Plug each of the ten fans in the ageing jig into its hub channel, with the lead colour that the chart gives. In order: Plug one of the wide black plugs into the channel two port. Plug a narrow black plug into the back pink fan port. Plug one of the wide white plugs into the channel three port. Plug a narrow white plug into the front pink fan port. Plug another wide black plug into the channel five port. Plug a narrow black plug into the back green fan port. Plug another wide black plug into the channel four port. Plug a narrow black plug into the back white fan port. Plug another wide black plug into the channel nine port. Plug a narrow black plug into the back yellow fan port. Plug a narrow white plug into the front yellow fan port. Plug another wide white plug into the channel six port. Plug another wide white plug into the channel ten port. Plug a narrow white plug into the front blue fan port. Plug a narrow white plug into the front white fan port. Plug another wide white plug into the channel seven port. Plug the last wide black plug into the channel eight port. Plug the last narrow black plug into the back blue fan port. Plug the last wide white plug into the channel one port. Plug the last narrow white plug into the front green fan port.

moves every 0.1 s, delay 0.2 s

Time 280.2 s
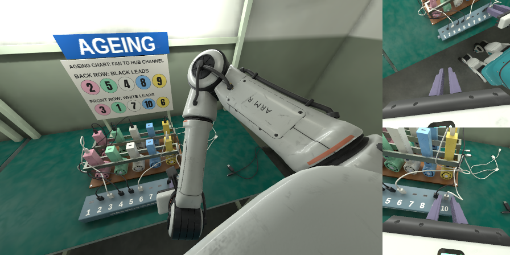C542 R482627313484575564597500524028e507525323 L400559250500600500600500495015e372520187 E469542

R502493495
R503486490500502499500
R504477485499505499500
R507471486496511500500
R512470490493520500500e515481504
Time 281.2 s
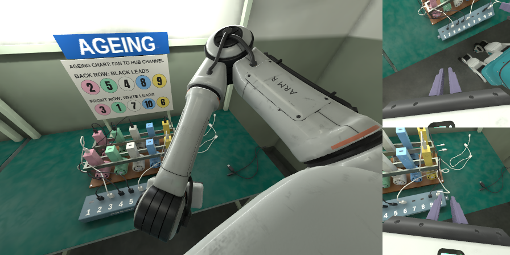C542 R490609307511584553598501479028e518516326 L400559250500600500600500495015e372520187 E469542

R528494516490542509500
R526495515492541510500e565503504
R524495515493541511500e568505498
R521495518495541512500e566507492
R518498521498541513500
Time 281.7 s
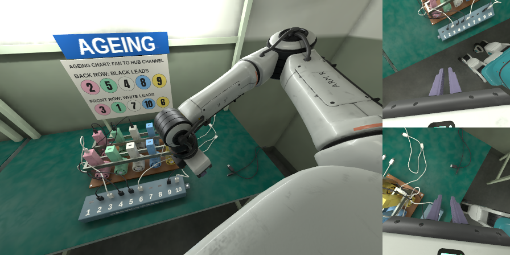C542 R506605314525595516552501415028e553517334 L400559250500600500600500495015e372520186 E469542

R513502523500542513500
R508506527502542513500
R505509531504541513500
R504511533507541512500
R504511534509541511500e522509487
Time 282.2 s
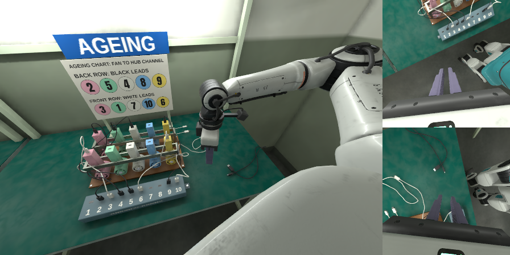C542 R514605326504600499474500404028e585524327 L400558250500600500600500495015e372520186 E469542

R504511535510541510500
R504511536512541508500
R506512536513541506500
R508511535514542504500
R509510535514542502500e477500515
